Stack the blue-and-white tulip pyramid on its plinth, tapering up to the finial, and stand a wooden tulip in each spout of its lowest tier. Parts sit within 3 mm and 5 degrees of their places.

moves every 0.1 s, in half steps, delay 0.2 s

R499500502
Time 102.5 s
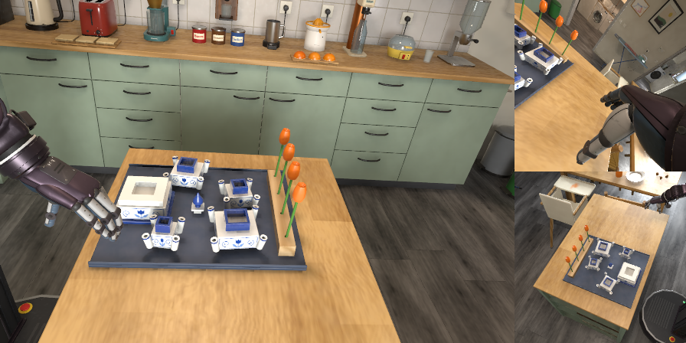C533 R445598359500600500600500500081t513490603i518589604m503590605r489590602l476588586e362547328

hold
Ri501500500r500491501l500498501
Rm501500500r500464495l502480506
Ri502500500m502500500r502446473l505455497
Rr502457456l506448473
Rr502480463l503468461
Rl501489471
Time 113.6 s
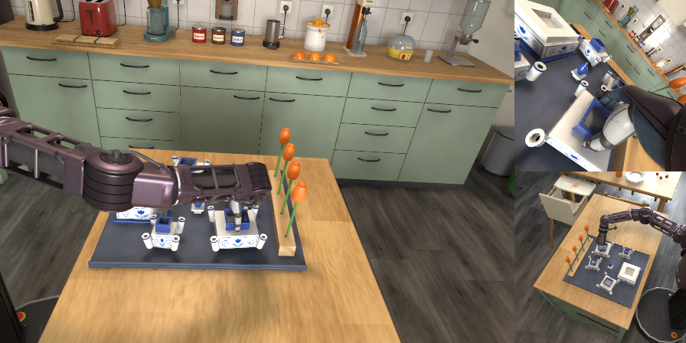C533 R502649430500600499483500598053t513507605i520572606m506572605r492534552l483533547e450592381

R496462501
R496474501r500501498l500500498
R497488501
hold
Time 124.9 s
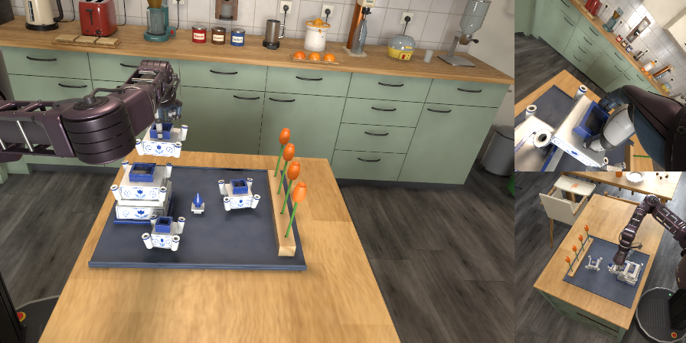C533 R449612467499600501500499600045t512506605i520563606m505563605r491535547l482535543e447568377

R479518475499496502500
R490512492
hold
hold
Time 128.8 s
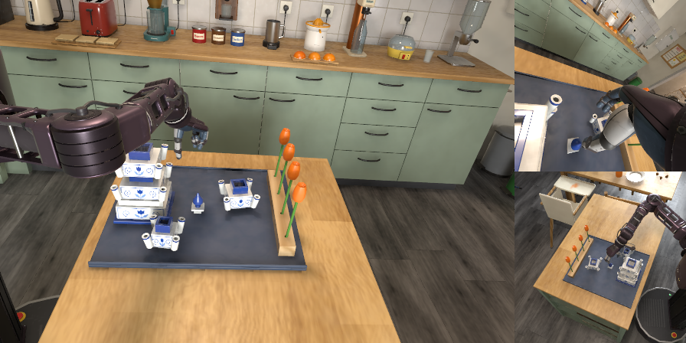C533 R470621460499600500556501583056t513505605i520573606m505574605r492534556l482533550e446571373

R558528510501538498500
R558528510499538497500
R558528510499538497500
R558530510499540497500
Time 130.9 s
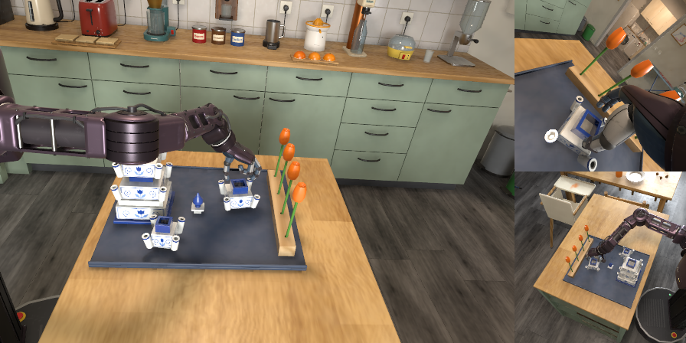C533 R502641465500600500597500525056t513505605i520573606m505574605r492534556l482533550e454581398

hold
R496518501
R496534499t500504500i500496500m500495500
R498542499
R498536499t500504500i500496500
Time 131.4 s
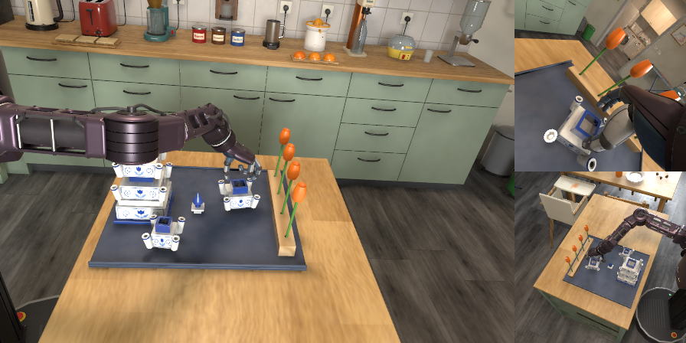C533 R502642465500600500597500525056t513505605i520573606m505574605r492534556l482533550e454581398

R497522501t500505500m500498500r500500499
Rt500499500i500500499r500500499
Rt500507499i500496499m500496499
Rt500504500i500495500m500495500r500500501
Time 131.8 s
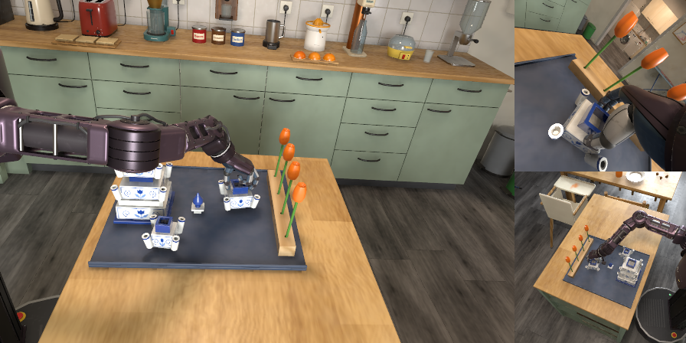C533 R502649464500600500597500525047t513510605i520569606m505569605r492534556l482533550e454585398

Ri500495501
Rt500499500i500496500m500501500
Rt500508499m500497499r500500499
Rt501517497i499494499m500493498r500500497l500500498
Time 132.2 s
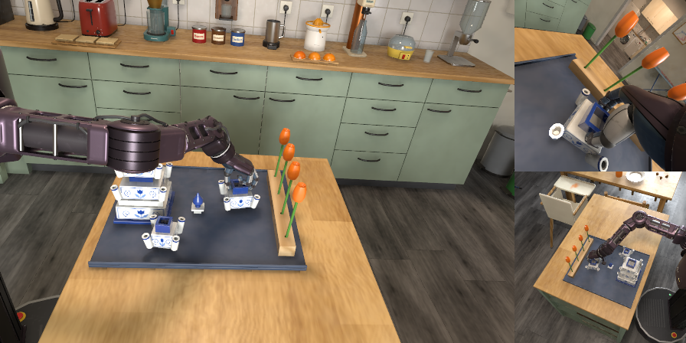C533 R502649464500600500597500525040t513513605i520566605m505566605r492533556l482533550e454585398

Rt502524494i499491498m500490497
Rm500490498l501500498
R497494501t502523494i499488498m500488497r500500498l501501498
R497486501r500500498
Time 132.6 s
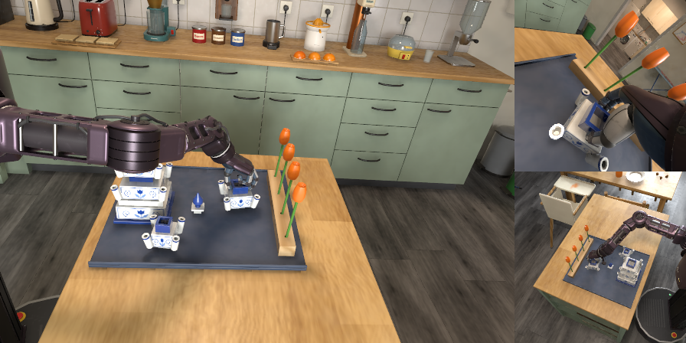C533 R502649464500600500597500525037t513515604i520565605m505565605r492533554l482533548e454585398

R497468501r500500498l500500498
R497456501r500500498l500500498
R497462501
R497478501r500500498l500500498
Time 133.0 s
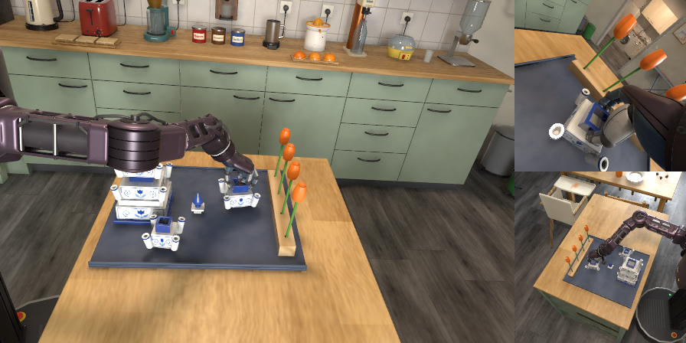C533 R502647464500600500597501525037t513515604i520565605m505565605r492533552l483534546e454584398

hold
hold
Rr500501499l500501499
hold
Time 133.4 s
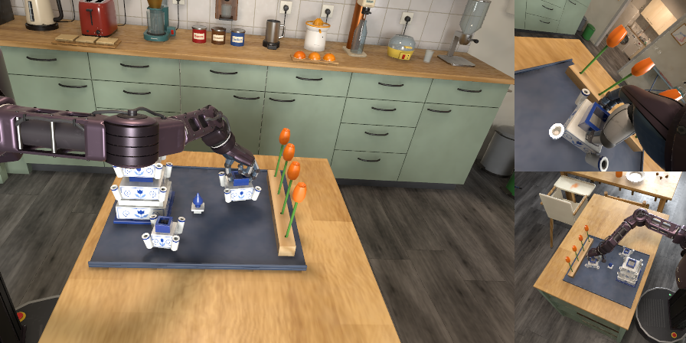C533 R502642464500600500597500525037t513515604i520565605m505565605r492533549l482533544e454582397

hold
R474472497501484498500e495478473
R448446492501468498500r500501499l500501499e491466450
R432428488500458500500e486458440
R429428489500458500500e484462445
R431430492500458500500
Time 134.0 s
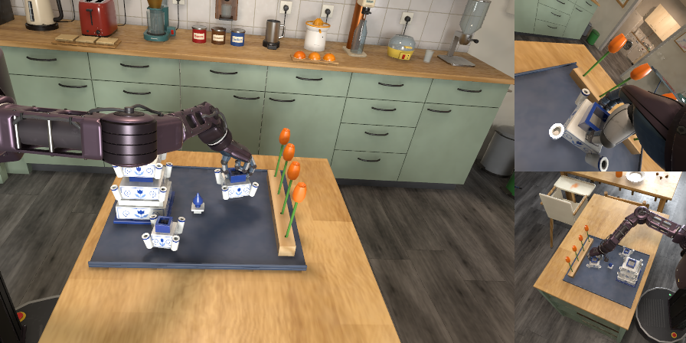C533 R498638464501600500594499534037t513515604i520565605m505565605r492534548l482535543e453578393

R431430492499456502500r499501499
R431430490499456502500
R431430490499458502500
R431430492500458500500
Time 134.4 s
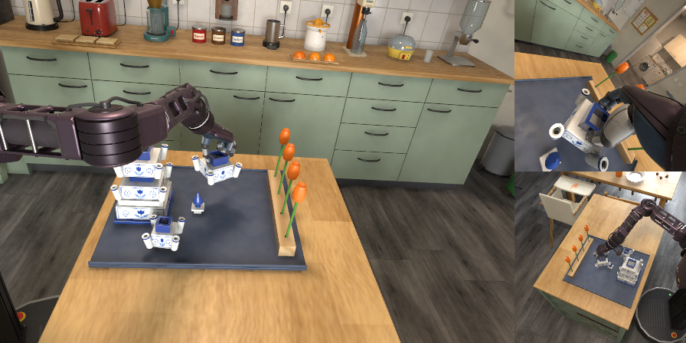C533 R485624461501600500580499560037t513515604i520565605m505565605r492535547l482535542e449572382

R431430492500458500500
R431430490499458502500e479474469
R431434490499456502500e480476474
R431442490500456500500e482482474
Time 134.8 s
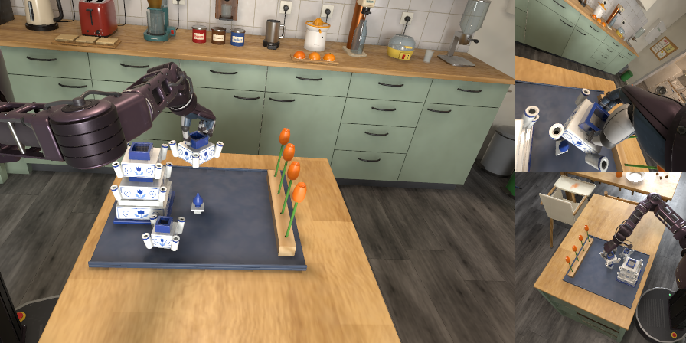C533 R472611459501600500560499580037t513515604i520564605m505565605r491536547l482535542e445567374

R431454492500456500500
R431466492499458502500
R431474492499458502500
R433482491499458502500
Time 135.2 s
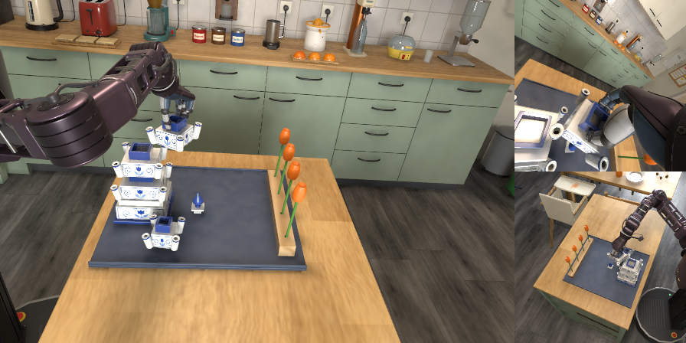C533 R459600457501600500535499594037t513515604i520564605m505565605r491536547l482535542e442563369

R433488491500458500500
R443502492499464502500
R455514494499472502500
R473516499499482502500
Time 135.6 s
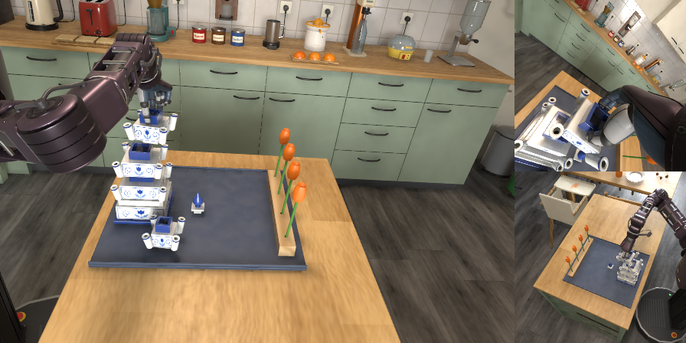C533 R446596455501600500507500600037t513515604i520564605m505565605r491536547l482535542e441564366

hold
R496502501
R497500501
hold
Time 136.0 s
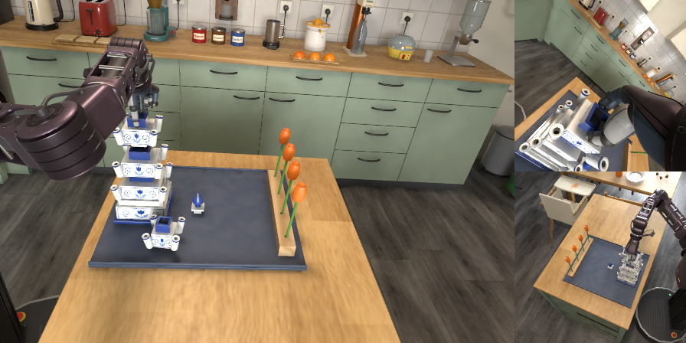C533 R441599454500600500494500600037t513515604i520564605m505565605r491536547l482535542e441566366

hold
hold
hold
R497500503
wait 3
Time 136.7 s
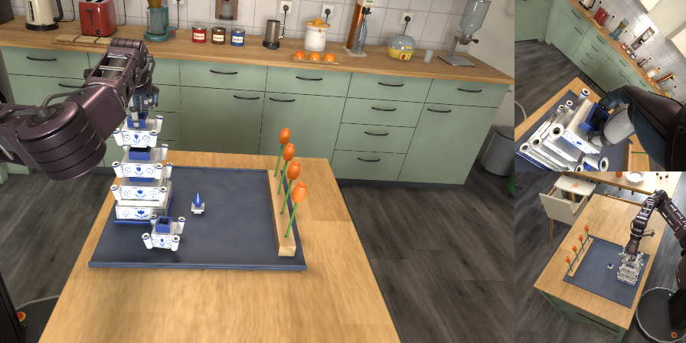C533 R441599454500600500494500600037t513515604i520565605m505565605r491536547l482535542e441566366

R499500502
R499504502
R499512502
R497518501
R497522501e498504495
R497522501
